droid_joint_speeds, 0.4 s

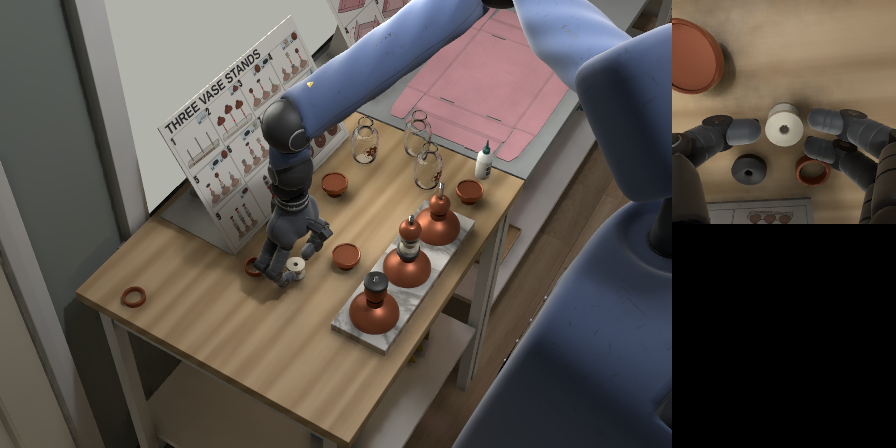R joints 94 21 -117 101 -64 -1 71, 716 -35 25, -1 0 -100, -14 99 0, 41, tips 0 -33 158, 15 31 159, -15 30 160. Torso joints 772. Base. Camera -178 660 1399, 50 -45 -74, -66 -75 1

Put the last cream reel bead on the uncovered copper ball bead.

[0.00, 0.00, 0.00, 0.00, 0.00, 0.00, 0.00, 0.78, 0.000, 0.011, 0.000, 0.000, -0.010, 0.001, 0.000, -0.008, 0.003, 0.000, 0.000, 0.000, 0.000]
